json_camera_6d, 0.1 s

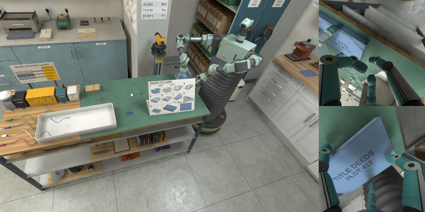R 261 -331 1830, 7 48 87, 73 -62 28, 127, tips 0 -99 137, 39 23 146, -62 36 147. L 379 -230 1710, -52 46 72, 80 56 23, 10, tips 0 0 147, 17 -10 108, -16 -10 108. Base. Camera 1162, 10 -66 -74
{"right": {"position": [0.261, -0.331, 1.830], "rotation": [-0.677, -0.621, 0.395, 0.733, -0.618, 0.284], "gripper": 0.127, "thumb": [0.000, -0.099, 0.137], "index": [0.039, 0.023, 0.146], "middle": [-0.062, 0.036, 0.147]}, "left": {"position": [0.379, -0.230, 1.710], "rotation": [0.298, -0.694, 0.655, 0.800, 0.556, 0.225], "gripper": 0.010, "thumb": [0.000, 0.000, 0.147], "index": [0.017, -0.010, 0.108], "middle": [-0.016, -0.010, 0.108]}, "base": [0.000, 0.000, 0.000]}

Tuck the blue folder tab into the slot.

{"right": {"position": [0.261, -0.346, 1.815], "rotation": [-0.677, -0.619, 0.398, 0.733, -0.614, 0.292], "gripper": 0.127, "thumb": [0.000, -0.099, 0.137], "index": [0.038, 0.023, 0.146], "middle": [-0.062, 0.035, 0.146]}, "left": {"position": [0.379, -0.229, 1.710], "rotation": [0.297, -0.694, 0.655, 0.800, 0.555, 0.226], "gripper": 0.010, "thumb": [0.000, 0.000, 0.147], "index": [0.016, -0.010, 0.108], "middle": [-0.016, -0.010, 0.108]}, "base": [0.000, 0.000, 0.000]}
